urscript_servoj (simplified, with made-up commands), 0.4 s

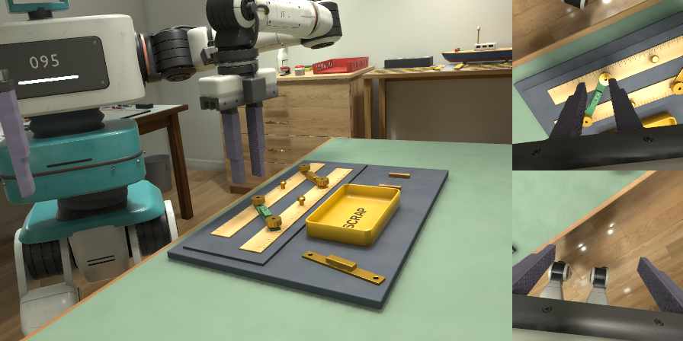R joints 109 19 -91 81 -73 98 -117, 484 -67 170, 0 0 -100, 0 -100 0, 128. L joints 109 74 -98 128 101 -95 -98, 340 303 88, 0 0 -100, -46 89 0, 34. Torso joints 280. Base. Camera 1011 135 307, -92 25 -30, 29 95 -10
right: servoj([1.9059, 0.3304, -1.5932, 1.4155, -1.2687, 1.7032, -2.0391])
right: rq_move(0)
left: servoj([1.9024, 1.2896, -1.7045, 2.2307, 1.7622, -1.6608, -1.7156])
left: rq_move(187)
set_torso([0.280])
set_base([0.000, 0.000, 0.0000])

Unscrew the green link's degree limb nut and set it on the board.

left: servoj([1.8337, 1.3474, -1.6994, 2.2532, 1.6992, -1.6327, -2.5718])
